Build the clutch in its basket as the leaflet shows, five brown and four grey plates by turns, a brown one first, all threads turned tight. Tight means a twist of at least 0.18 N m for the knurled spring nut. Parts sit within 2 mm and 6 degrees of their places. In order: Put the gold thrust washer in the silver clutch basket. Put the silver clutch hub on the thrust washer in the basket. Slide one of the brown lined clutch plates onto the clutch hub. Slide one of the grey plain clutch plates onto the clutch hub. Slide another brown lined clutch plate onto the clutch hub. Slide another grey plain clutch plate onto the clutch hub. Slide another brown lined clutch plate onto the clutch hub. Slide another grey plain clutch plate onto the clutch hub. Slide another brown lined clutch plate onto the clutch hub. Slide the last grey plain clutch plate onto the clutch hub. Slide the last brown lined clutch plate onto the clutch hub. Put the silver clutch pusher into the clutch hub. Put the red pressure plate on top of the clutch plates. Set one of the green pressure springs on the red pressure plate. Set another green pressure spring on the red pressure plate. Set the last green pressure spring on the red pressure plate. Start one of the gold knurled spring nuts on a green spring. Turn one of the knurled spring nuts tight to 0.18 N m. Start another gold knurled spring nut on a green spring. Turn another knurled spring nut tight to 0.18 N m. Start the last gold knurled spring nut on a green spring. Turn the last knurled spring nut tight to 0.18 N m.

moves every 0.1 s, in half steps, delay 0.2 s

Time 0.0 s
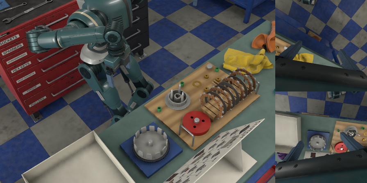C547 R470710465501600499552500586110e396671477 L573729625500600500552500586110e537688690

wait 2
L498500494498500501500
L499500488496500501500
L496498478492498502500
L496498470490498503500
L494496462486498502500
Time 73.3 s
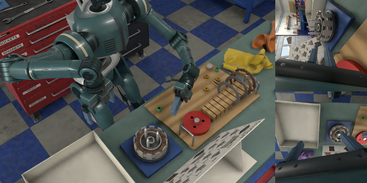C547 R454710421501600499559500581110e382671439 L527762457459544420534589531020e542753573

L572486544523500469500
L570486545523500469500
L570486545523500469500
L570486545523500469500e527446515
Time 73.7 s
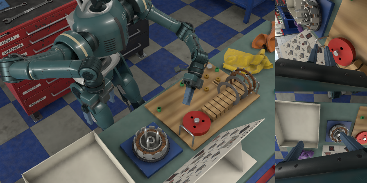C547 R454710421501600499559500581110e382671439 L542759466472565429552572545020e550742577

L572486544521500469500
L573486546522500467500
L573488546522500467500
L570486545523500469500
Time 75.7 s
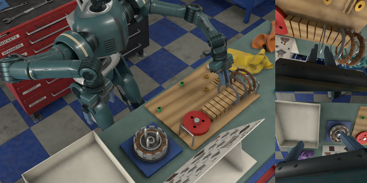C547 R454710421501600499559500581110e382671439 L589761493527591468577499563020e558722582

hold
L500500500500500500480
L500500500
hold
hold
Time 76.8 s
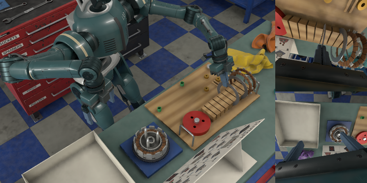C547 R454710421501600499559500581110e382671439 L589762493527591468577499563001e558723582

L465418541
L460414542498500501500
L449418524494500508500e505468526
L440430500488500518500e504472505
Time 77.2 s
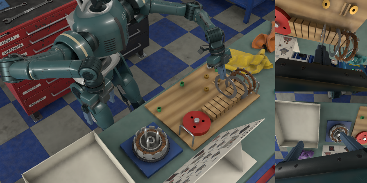C547 R454710421501600499559500581110e382671439 L583749499527591468577499563001e559718589

L434450470484500525500
L434468450481500528500
L434476441477502531500
L436480441477502531500
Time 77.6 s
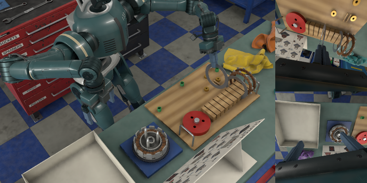C547 R454710421501600499559500581110e382671439 L571736497515590459576516563001e559715588

L436484441479500531500
L434486439479500531500
L434492439477500531500
L434498441477502531500
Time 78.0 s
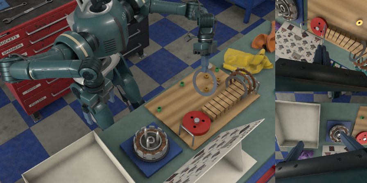C547 R454710421501600499559500581110e382671439 L557732484495583445570542558001e558720580

L434504441477502531500
L434510439477500531500e484538473
L432518440479500531500
L432522440479500531500
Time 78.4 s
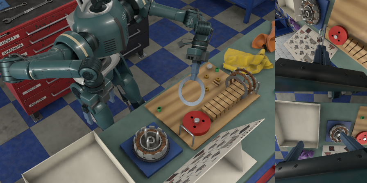C547 R454710421501600499559500581110e382671439 L543733471477570432557566548001e555728574

L432528440477500531500
L431534438477500529500
L429538438477502529500
L429540438479502531500
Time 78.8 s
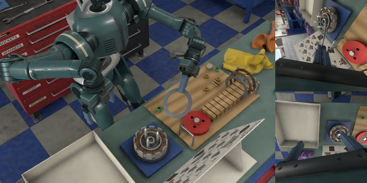C547 R454710421501600499559500581110e382671439 L528738458463551423540584536001e549741568

L429544438479500531500
L429542438479500531500
L437538445480500526500
L449530456483500521500
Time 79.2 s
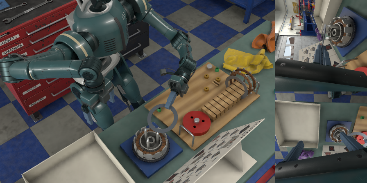C547 R454710421501600499559500581110e382671439 L512747444453529417520595522001e536755560

L470518475491500513500
hold
hold
hold
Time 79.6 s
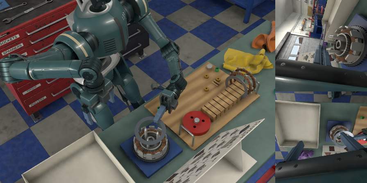C547 R454710421501600499559500581110e382670439 L503753436450515415507599513001e527760556

hold
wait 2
L501498502
hold
hold
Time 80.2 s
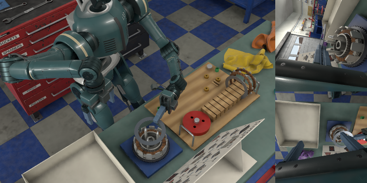C547 R454710421501600499559500581110e382671439 L503753437450515415508599513001e527760556

hold
L500526500
L500550500
L500558500e483518507
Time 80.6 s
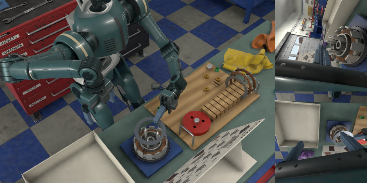C547 R454710421501600499559500581110e382671439 L504756437450515415508599513001e526761556

L500550500
L501546502
L498540501500500500510
L500524500500500500507
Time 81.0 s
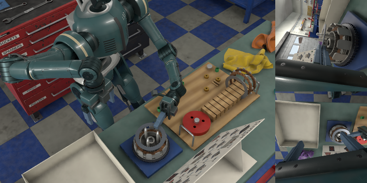C547 R454710421501600499559500581110e382671439 L504766437450515415508599513001e523765557

hold
hold
L502500501
L511500516
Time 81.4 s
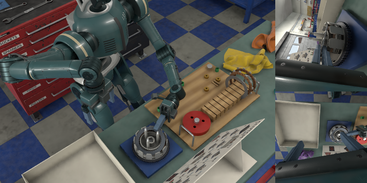C547 R454710421501600499559500581110e382671439 L503769437450515415508599513007e521766557

L519500532
L523500539
L523504537
L515506525
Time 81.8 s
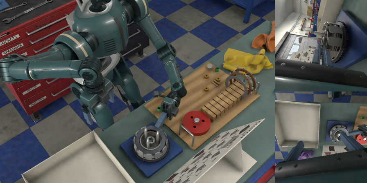C547 R454710421501600499559500581110e382671439 L506768442450515415508599513006e523767562

hold
L500498500
hold
L504496501499500498514
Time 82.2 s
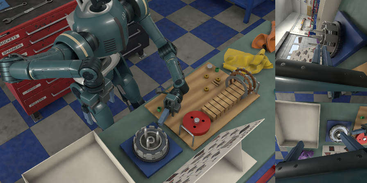C547 R454710421501600499559500581110e382671439 L508769445450515415508599513007e524768565

L521484515504498491500
L543472530510498483500
L567474546514496475500
L580482557517496471500
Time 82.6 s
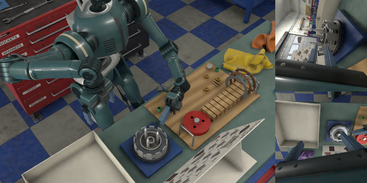C547 R454710421501600499559500581110e382671439 L513766448452521415514598516021e529765568

L585486562518496466500e566448550
L585484562518496466500e561444548
L585486562518496466500
L585486562520496466500
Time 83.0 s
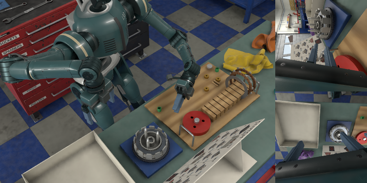C547 R454710421501600499559500581110e382671439 L531762461462542417535589529021e543754579

L585486560520496466500
L585486560518496466500
L585486562518496466500
L587486561520496466500
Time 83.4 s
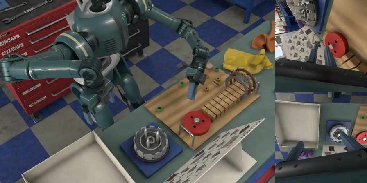C547 R454710421501600499559500581110e382671439 L549759474478561424555572542021e551744587

L585488560520496466500
L585488560518496466500
L585486562518496466500
L585486562520494466500e512460528
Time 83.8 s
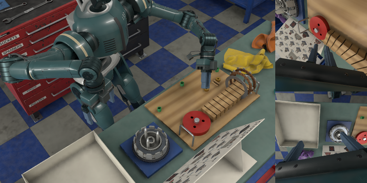C547 R454710421501600499559500581110e382671439 L567756487497574433569550552021e555736595

L585488562520494466500e510462528
L587486561518496466500e506468529
L587488561518496466500
L582488558518494468500
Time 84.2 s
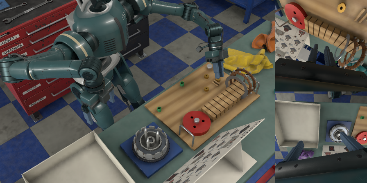C547 R454710421501600499559500581110e382671439 L586753501519580444577524560021e556728601

L568504550515496473500
L549516536511498480500
L528518519507498488500
hold
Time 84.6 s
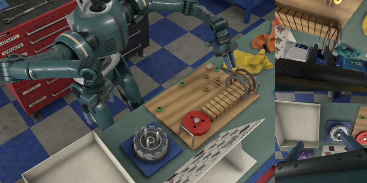C547 R454710421501600499559500581110e382671439 L600753512536581454578501563021e556726606

hold
hold
hold
hold
